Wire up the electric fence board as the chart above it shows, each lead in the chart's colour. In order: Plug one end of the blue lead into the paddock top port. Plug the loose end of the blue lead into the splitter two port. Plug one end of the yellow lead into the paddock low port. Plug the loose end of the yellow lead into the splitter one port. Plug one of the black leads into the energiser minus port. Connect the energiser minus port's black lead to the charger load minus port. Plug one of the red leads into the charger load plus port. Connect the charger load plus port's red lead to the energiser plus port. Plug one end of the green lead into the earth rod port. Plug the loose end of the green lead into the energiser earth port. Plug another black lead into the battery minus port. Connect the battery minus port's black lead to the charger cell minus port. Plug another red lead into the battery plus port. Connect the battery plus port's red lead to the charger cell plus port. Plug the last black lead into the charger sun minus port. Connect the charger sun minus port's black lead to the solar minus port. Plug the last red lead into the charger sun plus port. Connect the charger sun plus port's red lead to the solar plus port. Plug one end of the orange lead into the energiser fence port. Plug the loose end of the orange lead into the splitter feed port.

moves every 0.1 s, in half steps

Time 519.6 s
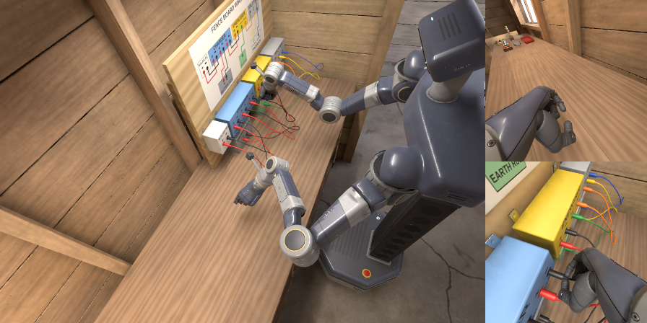C554 R490712496445583488541539582000t517536607i519555609m506544574r490540566l478539560e569701454 L465730372468590530569500573010t518471606i517435608m507457574r490460566l479461559e515674301

Rt501508495i502491495m500500497r500500497l501500498
Rt502513492i503487491
Rm500500497r500500497l501500497
Rt502514492i503486491m500500497r500500497
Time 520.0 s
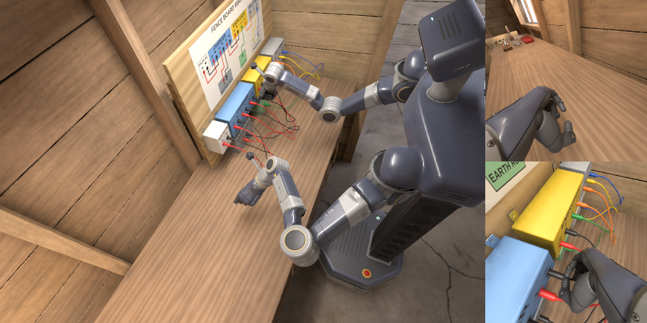C554 R490712496445583488541539582000t518537605i519552607m506544571r490540563l479539558e569701454 L465730372468590530569500573010t518471606i517435608m507457574r490460566l479461559e515674301

Rt501510495i502490494m500500497r500500497l501500498
R499498502i502491495m500500497r500500497l500500498
R497498503m500500497r500500497l500500498
R494498504t501512494i502488493m500500497l500500498
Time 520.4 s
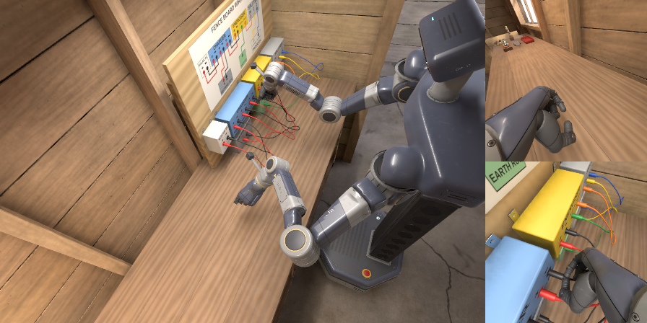C554 R490712496445583488541539582000t518537606i519552607m507544568r491540560l479540555e568700454 L466730372468590530569500573010t518471606i517435608m507457574r490460566l479461559e515674301

R491496505t502514492i503486491m500500497r500501497l500501498
R488496508t502517490i503485489m500500497l500501498
Rt503519488i504482487l500501498
R491496507t503521487i504481486m500501498r499501499
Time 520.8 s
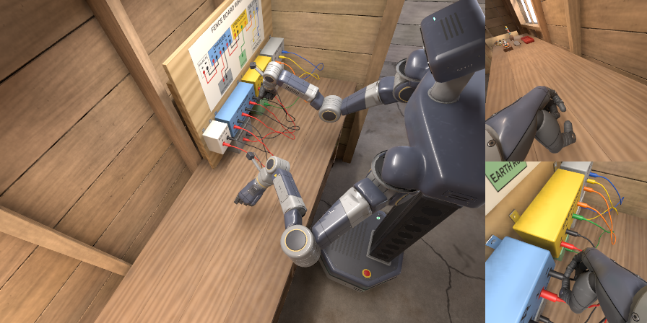C554 R489712496446583488542539582000t517538606i519553607m507544564r491541557l479541552e568700454 L466730372468590530569500573010t518471606i517435608m507457574r490460566l479461559e515674301

Rt504521486i505480485l500501499
R494498504r499501499l500501499
R497498503r500501499
R500498500
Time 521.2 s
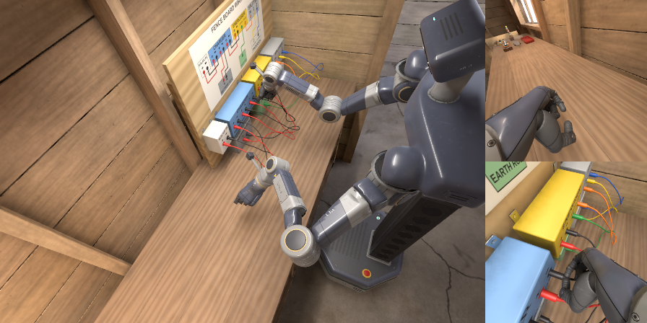C554 R489712496445583489542539582000t517538606i519552607m507545563r490542556l478542551e568700454 L466730372468590530569500573010t518471606i517435608m507457574r490460566l479461559e515674301

R502498501
hold
hold
R503498499
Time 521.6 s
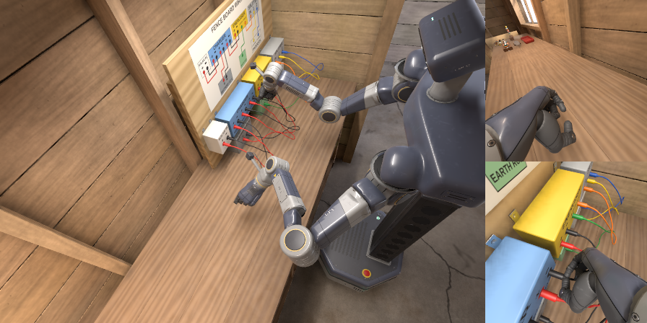C554 R489713496445583488541539582000t517538606i519552607m507545563r490542556l478542551e568700454 L465730372468590530569500573010t518471606i517435608m507457574r490460566l479461559e515674301

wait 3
Rt503521486r500501500
Rt503517489i504485489m500500501r500500501l500500501
Rt501505496i501498496m500500504r500499502l500500503
Rt500494501i499510500m500500507r500498506l500499505
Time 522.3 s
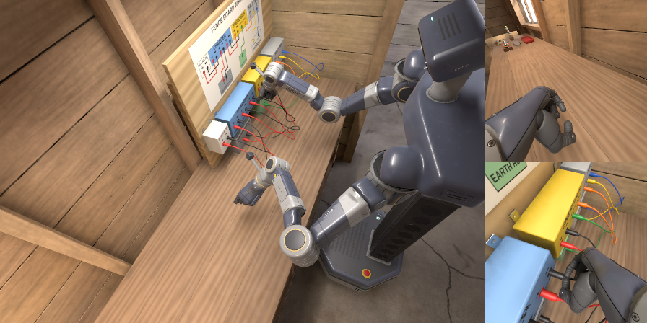C554 R489712496445583488541539582000t518538605i519554607m507545565r490542558l478542553e568700454 L465730372468590530569500573010t518471606i517435608m507457574r490460566l479461559e515674301

Rt500490502i498513500m500499509l501498507
Rt500489503i498513501l501498505
Rt500494501i499506501m500499504r500500502
R504500501t500499499i500501500r500500502
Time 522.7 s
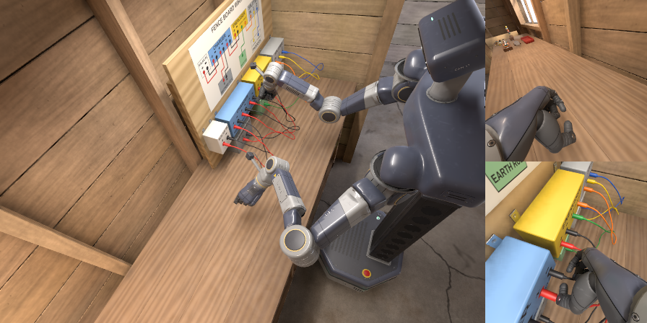C554 R489712496445583488541539582012t517528607i517567608m507543573r490540563l479539559e568700454 L465730372468590530569500573010t518471606i517435608m507457574r490460566l479461559e515674301

Rr500500502l500500501
R502498501i500499500r500500502
R500496500r500500502
R502492501
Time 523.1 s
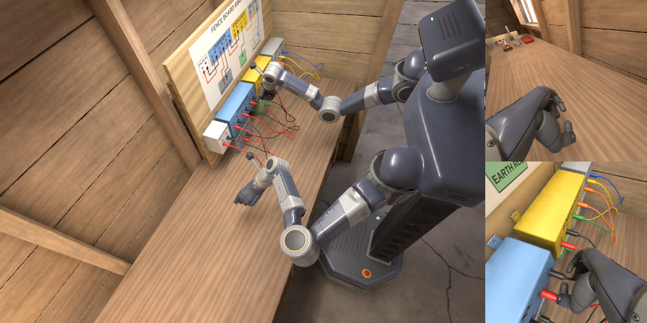C554 R489712496445583488541539582011t517528606i517566608m507543574r490540565l478539559e568700454 L465730372468590530569500573010t518471606i517435608m507457574r490460566l479461559e515674301

R506488502500498500500
R509482504
R514476502
R527468496503498499500
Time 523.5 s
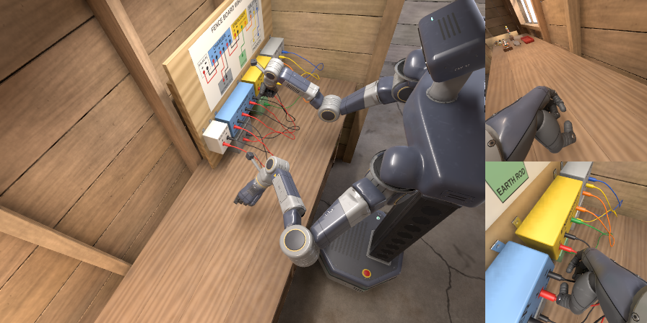C554 R491708497446583488541539583011t517529606i517566608m507543574r490540566l478539559e568699454 L465730372468590530569500573010t518471606i517435608m507457574r490460566l479461559e515674301

R542464491507496499500
R564466485513490494500
R587470483522482489500
R598476486528476490500
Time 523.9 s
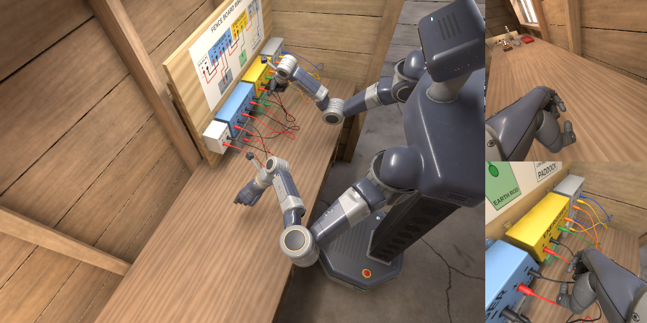C554 R506701494450587494534526591011t517529606i517566608m507543574r490540566l478539559e573705455 L465730372468590530569500573010t518471606i517435608m507457574r490460566l479461559e515674301

R601482489530476489500
R591488500528478490500
R573492512525480493500
R550496520519484495500
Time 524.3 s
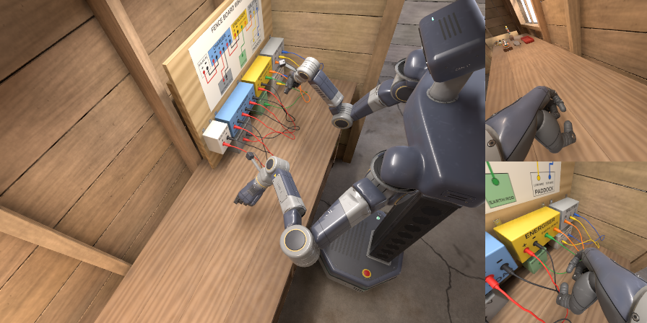C554 R524699495456589504519505598011t517529606i517566608m507543574r490540566l478539559e584715456 L466730372468590530569500573010t518471606i517435608m507457574r490460566l479461559e515674301

R532498522512490496500
R518498514507496499500
R509500506503498499500
hold
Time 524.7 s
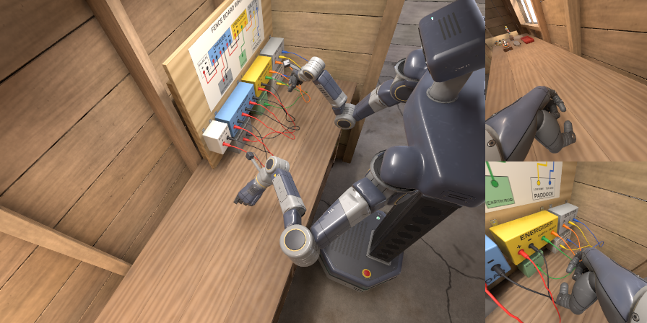C554 R527699498457590507516500599011t517529606i517566608m507543574r490540566l478539559e588717457 L465730372468590530569500573010t518471606i517435608m507457574r490460566l479461559e515674301

hold
hold
R502498501
hold
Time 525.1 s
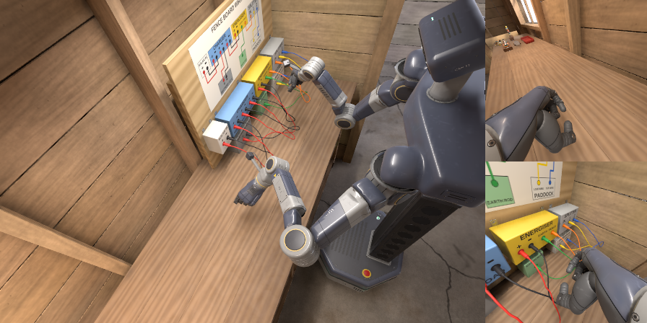C554 R527699498457590507516500599011t517529606i517566608m507543574r490540566l478539559e588717457 L465730372468590530569500573010t518471606i517435608m507457574r490460566l479461559e515674301

hold
hold
hold
hold
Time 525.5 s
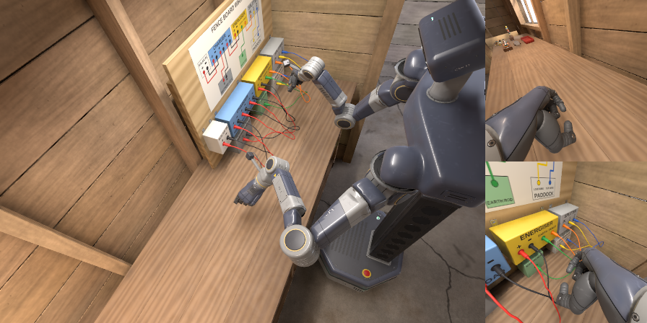C554 R527699498457590507516500599011t517529606i517566608m507543574r490540566l478539559e588717457 L465730372468590530569500573010t518471606i517435608m507457574r490460566l479461559e515674301

done
